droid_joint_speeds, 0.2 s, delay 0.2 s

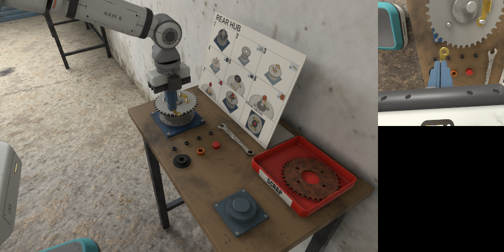R joints -3 36 83 0 61 -95, 664 33 137, -1 -1 -100, 99 14 -1, 0. Torso joints 483. Base. Camera 498 -594 605, 25 72 -65, 93 -36 -4

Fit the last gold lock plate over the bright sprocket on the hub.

[-0.24, 0.09, -0.07, 0.00, -0.02, 0.24, 1.00, 0.000, 0.000, 0.000, 0.00]
